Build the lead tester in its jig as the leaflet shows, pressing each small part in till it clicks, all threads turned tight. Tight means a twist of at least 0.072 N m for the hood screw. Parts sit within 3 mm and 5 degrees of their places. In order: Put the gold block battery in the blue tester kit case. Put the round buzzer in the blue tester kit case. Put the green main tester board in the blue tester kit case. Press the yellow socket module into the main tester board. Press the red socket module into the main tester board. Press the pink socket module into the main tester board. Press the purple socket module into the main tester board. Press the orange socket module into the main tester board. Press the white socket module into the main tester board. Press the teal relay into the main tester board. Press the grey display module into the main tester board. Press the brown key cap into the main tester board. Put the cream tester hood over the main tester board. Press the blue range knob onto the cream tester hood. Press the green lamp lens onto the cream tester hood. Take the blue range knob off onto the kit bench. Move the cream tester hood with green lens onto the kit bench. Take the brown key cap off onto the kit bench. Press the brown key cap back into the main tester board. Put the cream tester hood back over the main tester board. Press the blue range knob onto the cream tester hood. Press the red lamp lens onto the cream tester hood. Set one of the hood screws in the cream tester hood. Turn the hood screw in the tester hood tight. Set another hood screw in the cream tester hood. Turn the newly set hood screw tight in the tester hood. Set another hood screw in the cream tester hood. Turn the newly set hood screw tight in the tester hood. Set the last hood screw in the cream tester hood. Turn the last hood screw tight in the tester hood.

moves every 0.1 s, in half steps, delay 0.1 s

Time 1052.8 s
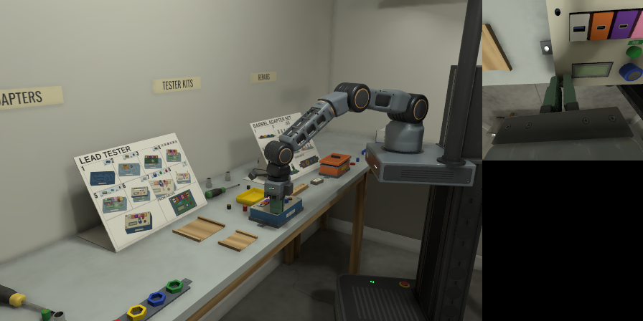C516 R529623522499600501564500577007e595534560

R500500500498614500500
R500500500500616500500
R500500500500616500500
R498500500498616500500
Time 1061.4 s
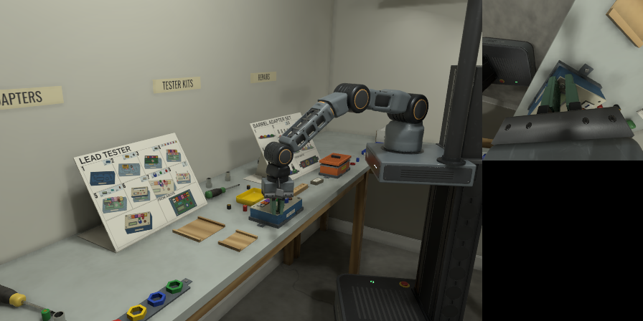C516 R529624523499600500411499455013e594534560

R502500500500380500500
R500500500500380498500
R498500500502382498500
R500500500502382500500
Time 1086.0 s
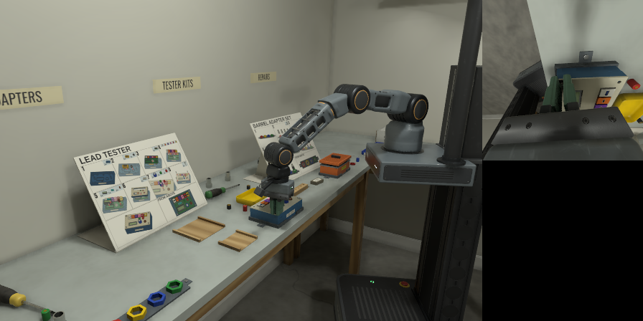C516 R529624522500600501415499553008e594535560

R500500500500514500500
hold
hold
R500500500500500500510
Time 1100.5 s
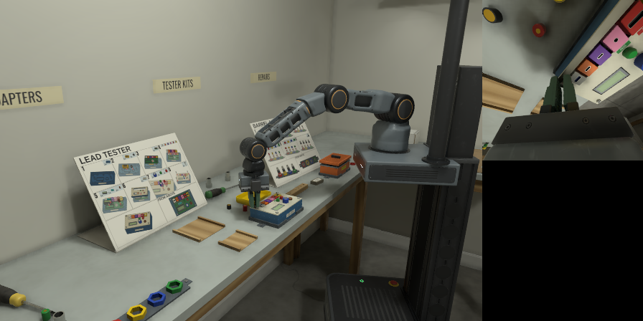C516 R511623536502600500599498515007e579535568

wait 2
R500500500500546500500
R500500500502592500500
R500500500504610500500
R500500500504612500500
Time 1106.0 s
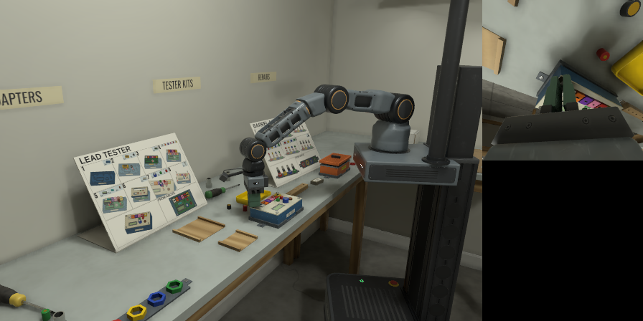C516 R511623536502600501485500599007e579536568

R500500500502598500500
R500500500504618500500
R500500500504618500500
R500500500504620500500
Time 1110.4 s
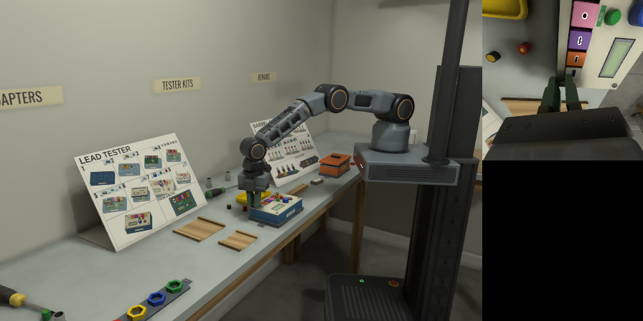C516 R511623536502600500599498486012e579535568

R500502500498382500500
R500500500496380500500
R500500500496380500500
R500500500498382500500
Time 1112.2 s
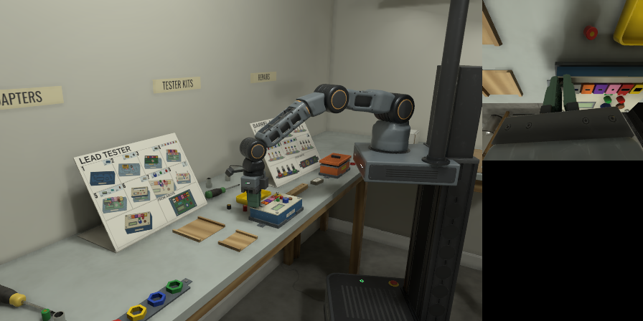C516 R511623536502600500568498573007e579535568

R500500500504618500500
R500500500504620500500
R500500500504620500500
R500500500502618500500
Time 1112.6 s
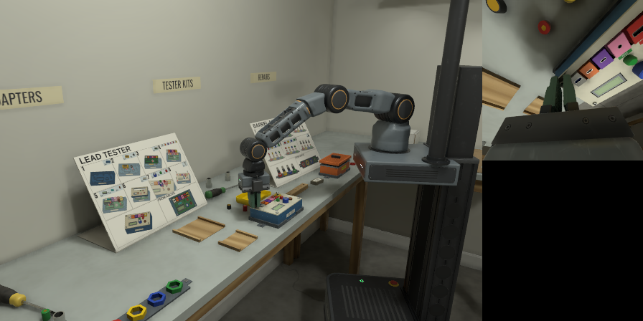C516 R511623536502600501600498494007e579535568

R500500500502618500500
R500500500502620500500
R500498500504620500500
R500498500504618500500
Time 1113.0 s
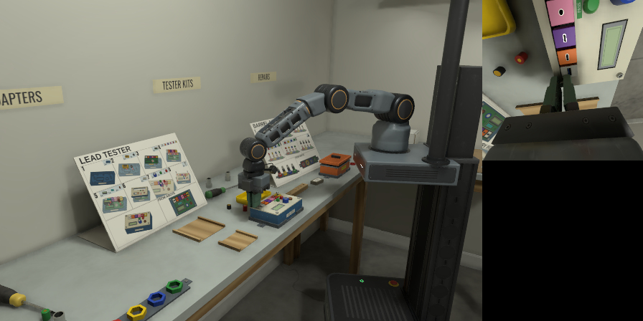C516 R511623536503600501560499420007e579535568

R500498500504618500500
R500498500502620500500
R500498500502620500500
R500498502504620500500
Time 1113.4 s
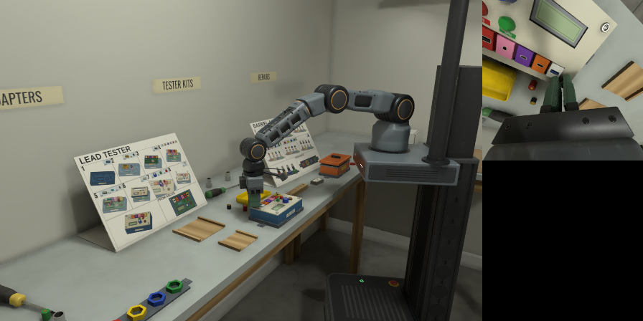C516 R511623536503600500487500401007e579535568

R500498502504618500500
R500498500504618500500
R500498500504618500500
R500498500504618500500
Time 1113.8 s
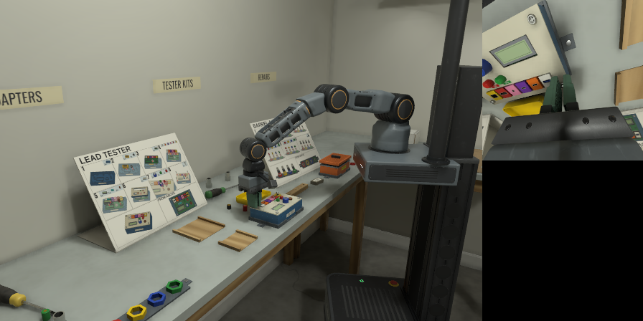C516 R511623536502600500416502446007e579536568

R500498500504620500500
R500498500504620500500
R500498502504618500510
R500498502502618500505
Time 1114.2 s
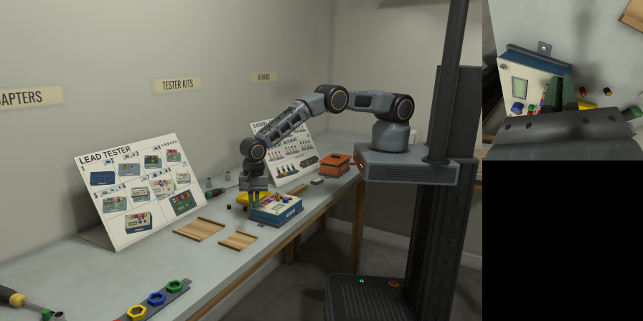C516 R511623536503600501405502530007e579536568

R500498502502604500500
R500498500502524500500
R500500500500438500500
R500502500498394500500
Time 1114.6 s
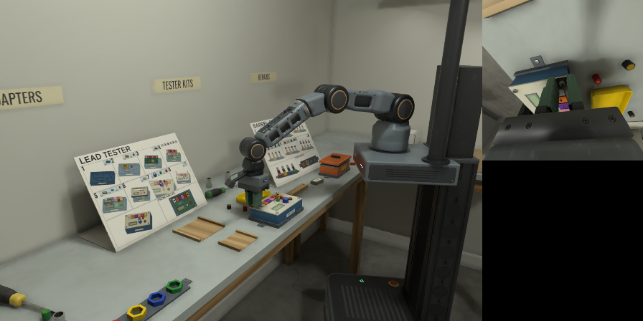C516 R511623536503600501413502549012e579536568

R500500500496386500500
R500500500496384500500
R500500500496384500500
R500500500498386500500
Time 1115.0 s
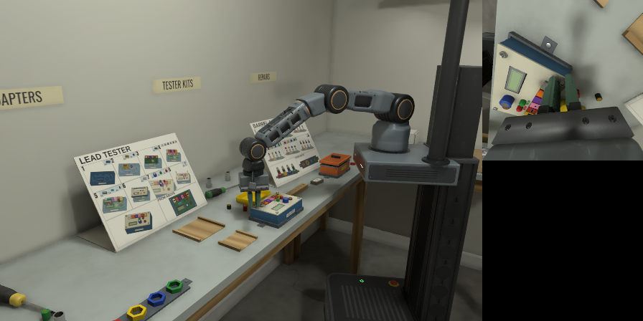C516 R511623536503600500406502467012e579536568

R500500500498386500500
R502500500496386500500
R502500500496386500500
R500498502496386500500
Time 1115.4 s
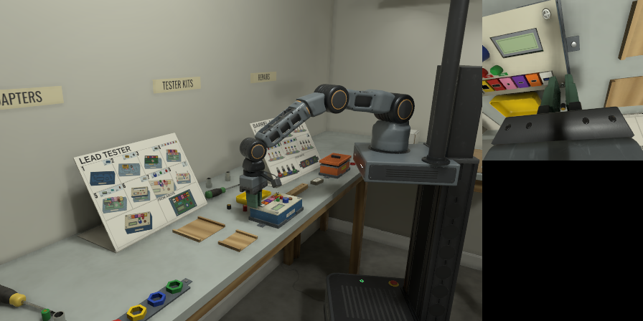C516 R511623536502600500471501404012e579535568

R500500500498386500500
R500500500498384500500
R500500500498384500500
R500500500498386500500
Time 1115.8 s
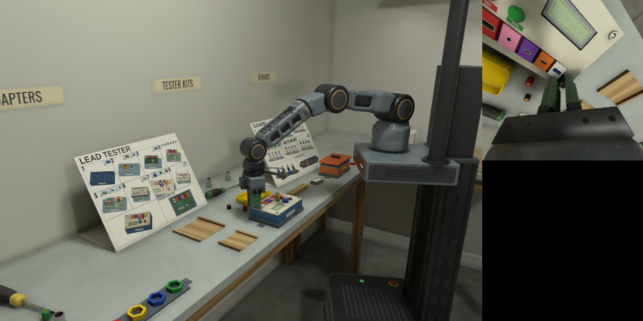C516 R511623536502600500544499410012e579535568

R500500500498386500500
R500500500496386500500
R500500498496394498500
R497500488498432500500
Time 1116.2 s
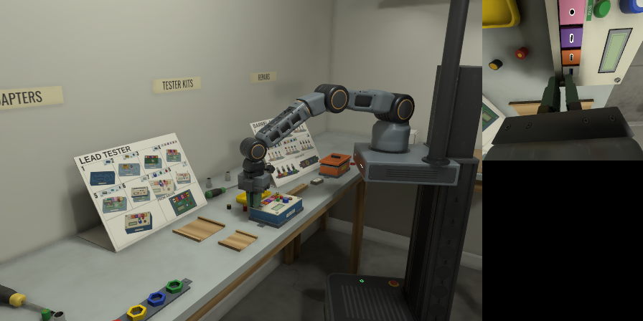C516 R511623535503600500597497477012e579536568

R496500476500474500488
R497504482
R498506494
hold
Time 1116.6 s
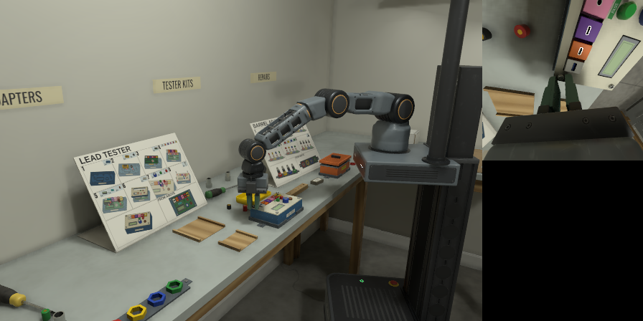C516 R511624532503600501598497482012e579540566

hold
hold
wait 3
R494500502502546500500
R490500505502592500500
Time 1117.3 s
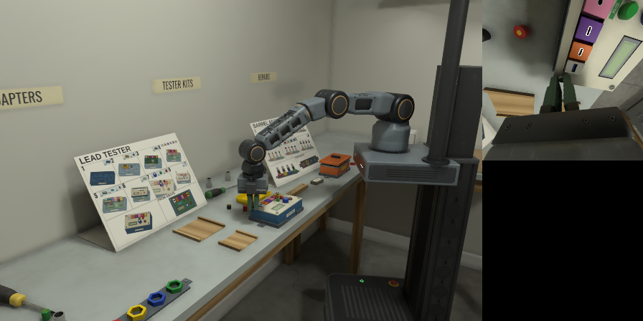C516 R510624532503600500598497478008e579541566

R489500509502612500500
R489500511504614500500
R493500513504614500500
R495500514504614500510
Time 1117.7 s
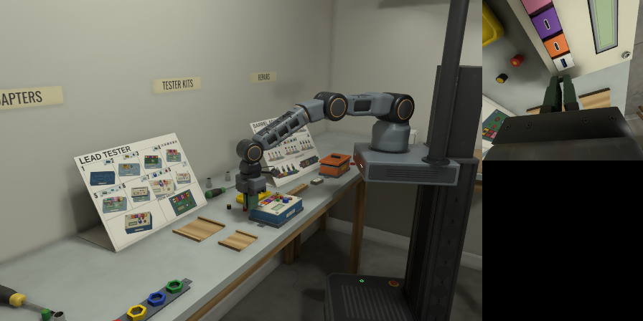C516 R508624534503600500541499409008e578543568

R497500514504614500505
R499498514504606500500
R501498508504566500500
R502500502502516500500
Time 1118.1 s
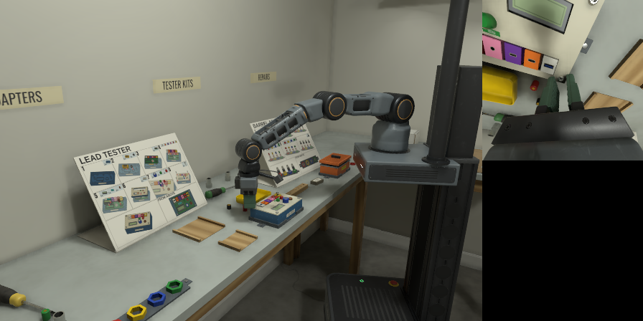C516 R508623537503600500475501403013e577541569

R500500494500456500500
R499500490498410500500
R501500486496390500500
R505502486496386500500
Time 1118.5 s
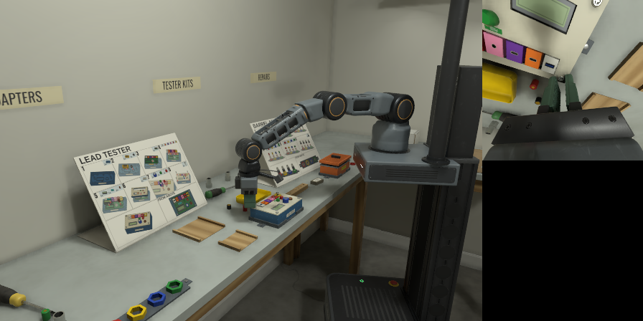C516 R508624535503600501514500401013e578542568

R507500487496384500500
R509498489498384500487
R511498493498384500500
R512500495496392500500
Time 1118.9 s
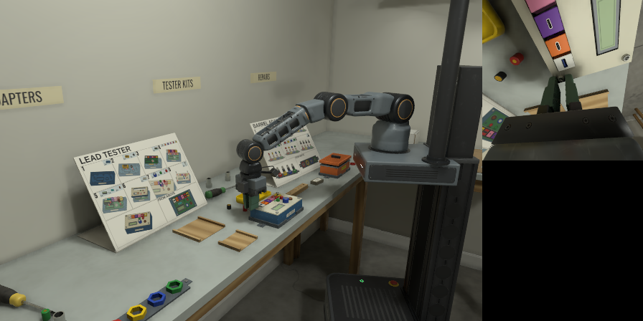C516 R509623533502600501584498445013e578541566

R508500499498432500500
R502498500500482500500
R494498502502542500500
R490498505502590500500
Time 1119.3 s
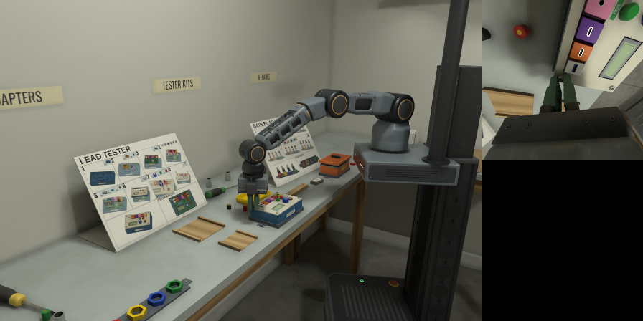C516 R511624532503600501598498478008e579540566

R487498507502612500500
R489500509504616500500
R493498513504616500500
R495498514504616500510
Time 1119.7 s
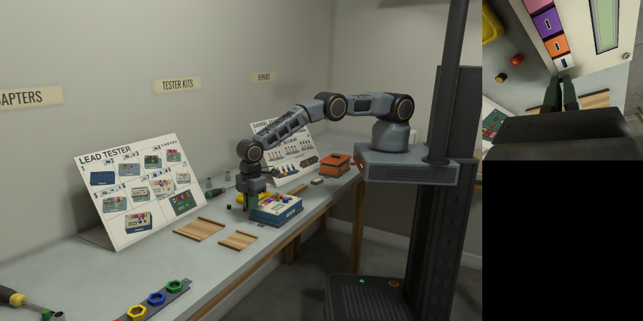C516 R508624534503600500542499409008e578542567

R497498514504614500505
R499498514504606500500
R501500510504568500500
R502502504502518500500
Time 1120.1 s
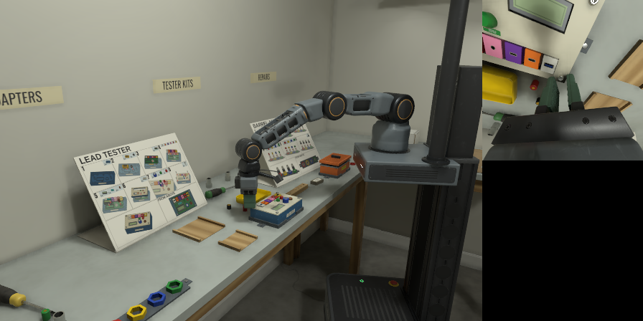C516 R508623537503600500476501403013e577541569

R500500494498456500500
R501500488498410500500
R501500486498390500500
R503500486496384500500
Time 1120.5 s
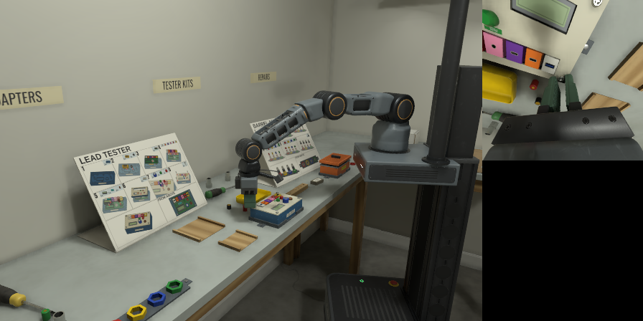C516 R508624535502600501524500403013e578542568

R507500487496384500500
R511500489498384500487
R511498491498384500500
R510500495496392500500
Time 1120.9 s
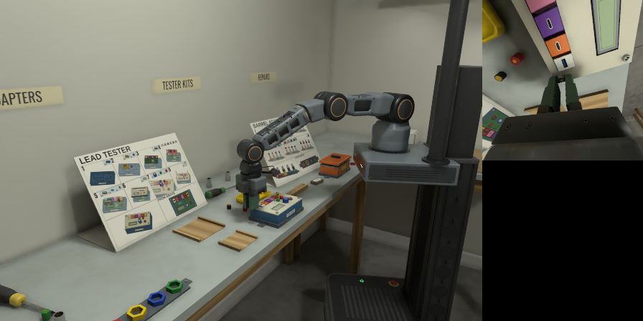C516 R509624533502600501584498446013e579541566

R508500499498432500500
R502500500500482500500
R496498502502544500500
R490498505502590500500
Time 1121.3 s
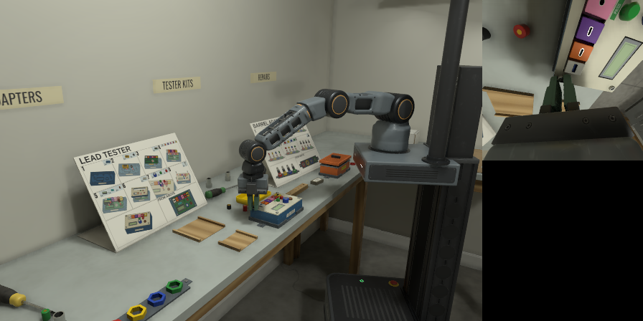C516 R510624532502600501598498478008e579540566

R487498509502612500500
R489498511504616500500
R493498511504616500500
R495498514504614500510
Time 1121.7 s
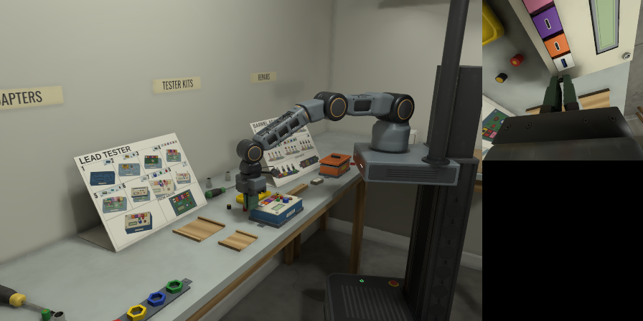C516 R508624534503600500551499414008e578542567

R497498514504614500505
R499498514504608500500
R501498510502568500500
R502500504502518500500
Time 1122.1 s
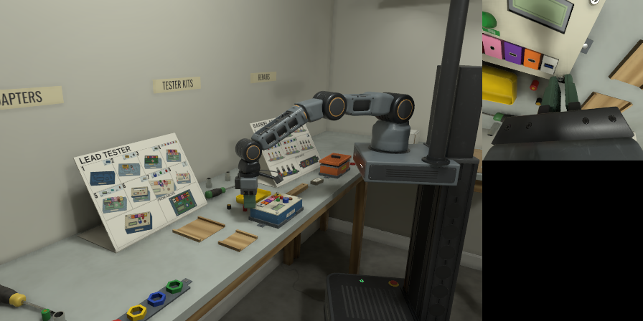C516 R508624537502600500473501404013e577541569

R500500494500458500500
R501500488498410500500
R501500486496388500500
R505500486496384500500
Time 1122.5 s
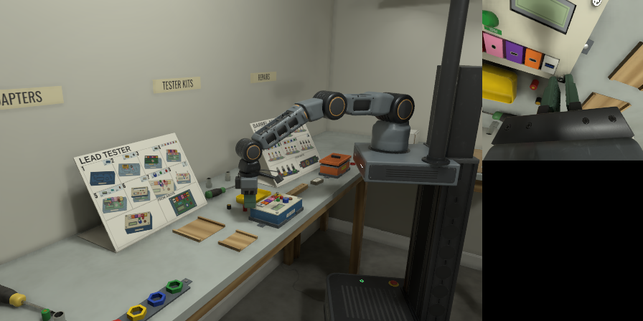C516 R508623535502600500524500403013e578542568

R507502487498384500500
R509500489498384500487
R511500493498384500500
R510498495496392500500
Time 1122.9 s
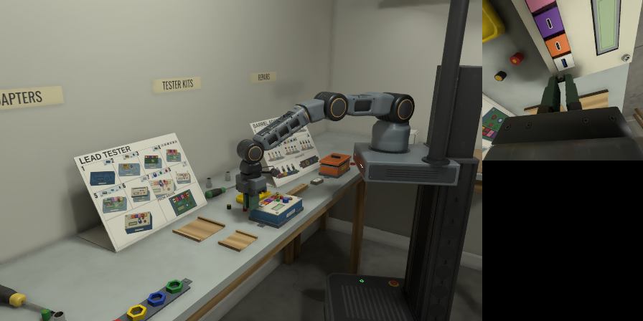C516 R510624532502600501589498455013e578541566

R508500497498432500500
hold
R500500500500496500500
hold
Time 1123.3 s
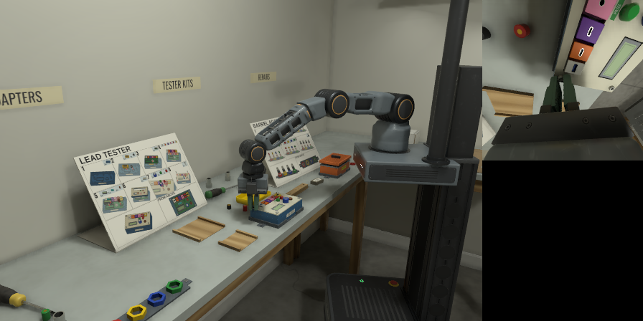C516 R511624532502600501599498484008e579540566

hold
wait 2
R494500502502548500500
R490500505502594500500
R489500509502614500500
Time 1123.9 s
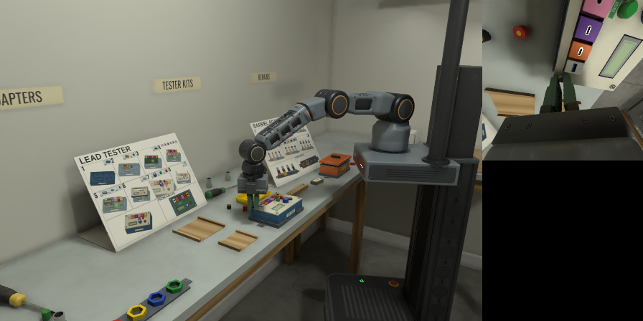C516 R510624532503600500588498452008e578541566

R489500511504614500500
R493500513504616500500
R495500514504616500510
R497498514504616500505
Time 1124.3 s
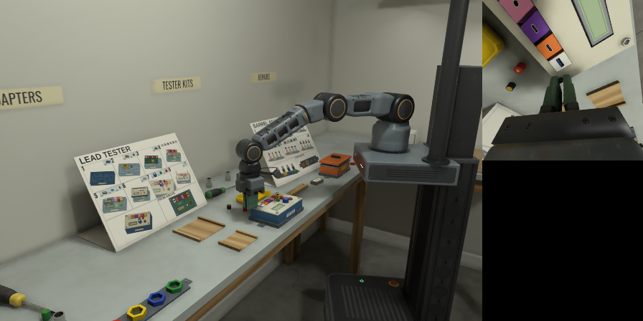C516 R508624534503600500532499405008e578542568

R499498514504606500500
R501498510504568500500
R500498504502518500500
R500500494500456500500
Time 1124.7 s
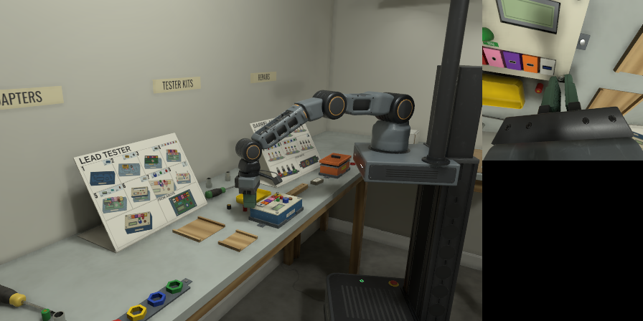C516 R508623537503600500473501404013e577541569

R501502488498410500500
R503500486498388500500
R505500486496384500500
R507500487496384500500
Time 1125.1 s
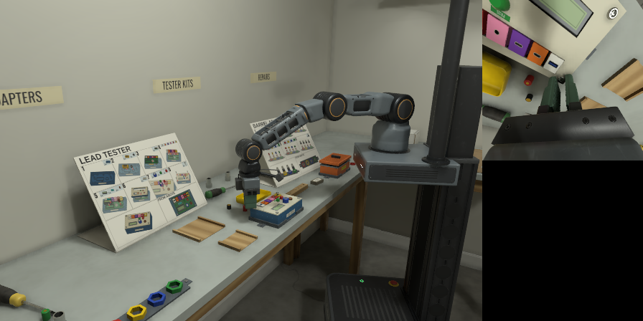C516 R508624535503600501535500406013e578542567

R509500489496386500487
R511498493498384500500
R510500495498392500500
R508500497498432500500
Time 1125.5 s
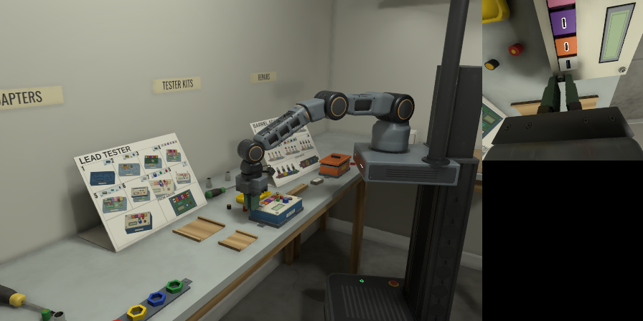C516 R510624532502600501593498464013e579540566

R502500500500482500500
R496500502500544500500
R490500505502590500500
R487500509502612500500
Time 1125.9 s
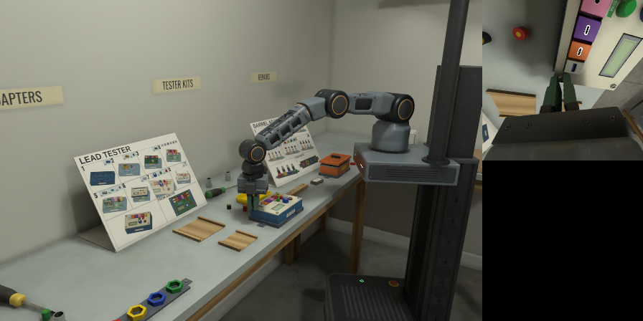C516 R510624532503600500588498452008e578541566

R489500511504616500500
R491500513504616500500
R495500514504616500510
R497500514504614500505
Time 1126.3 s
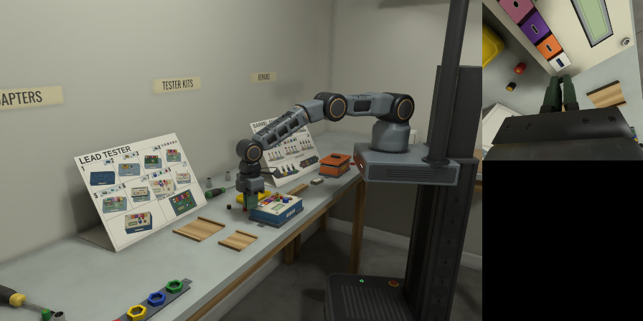C516 R508624535503600500532499405008e578542568

R499500514504606500500
R499498510504568500500
R500500504502518500500
R500500494500458500500
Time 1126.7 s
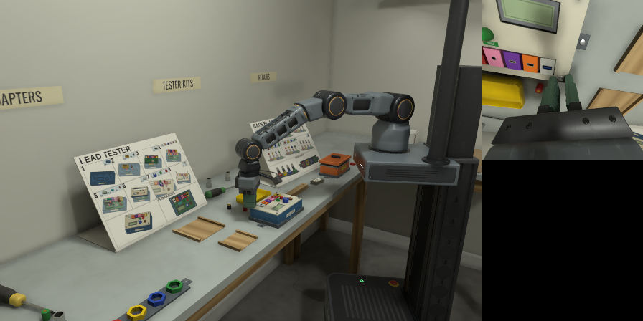C516 R508624537503600500473501404013e577541569

R501500488498410500500
R503500486496388500500
R505500486496384500500
R507498487496384500500
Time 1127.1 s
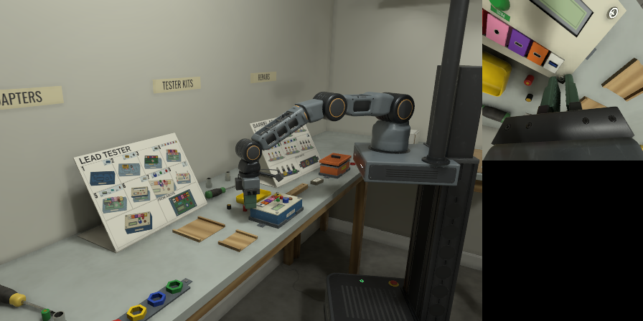C516 R508624534503600500544499410013e578542567

R509500489498384500487
R511500493498384500500
R510500495496392500500
R508498497498432500500
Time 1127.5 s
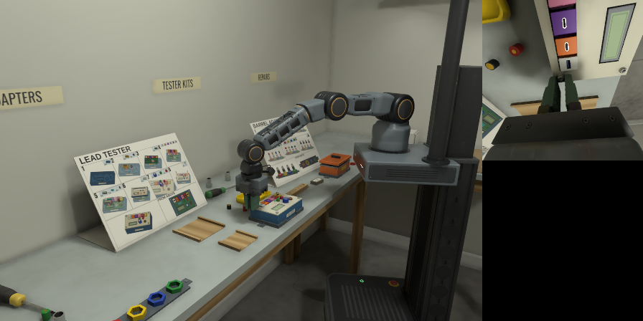C516 R510624532503600501593498464008e579540566

R502500500500482500500
R494500502500544500500
R490500505502590500500
R487500507502612500500
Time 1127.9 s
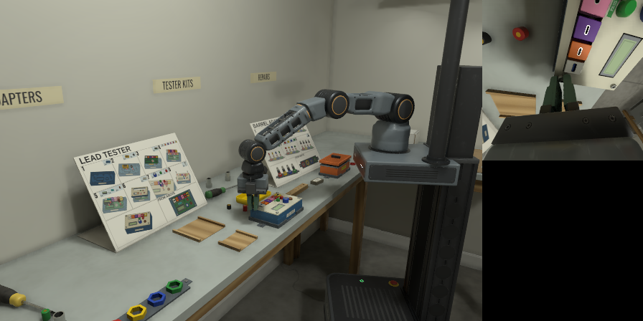C516 R510624532503600500592498461008e578541566

R489500511504614500500
R491500513504616500500
R495500514504616500510
R497498514504614502505
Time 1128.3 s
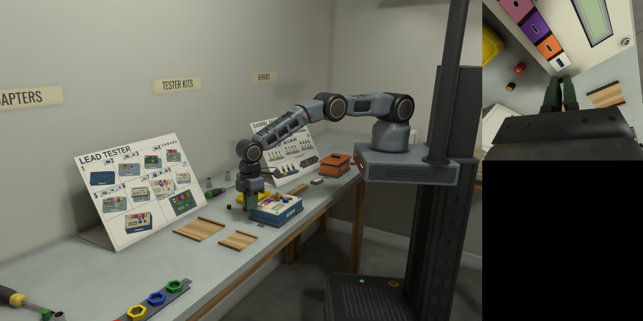C516 R508624535503600500522499402008e578542568

R499498514504606500500
R501498510504568500500
R500498504502518500500
R500500494500458500500
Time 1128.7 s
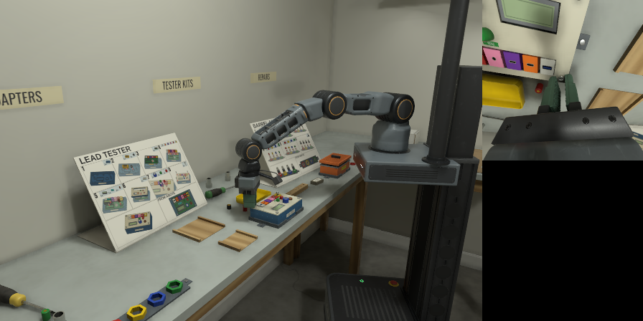C516 R508623537502600500472501404013e577540569

R501502488498410500500
R501500486498388500500
R505500486498384500500
R507500487496384500500
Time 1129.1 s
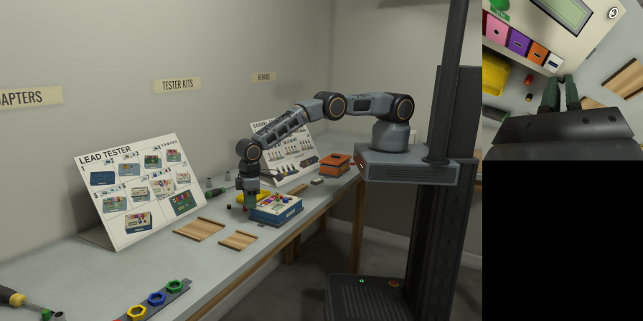C516 R508624534502600501544500410013e578542567

R509500489496384500487
R511500493498384500500
R512500495498392500500
R508498497498432500500
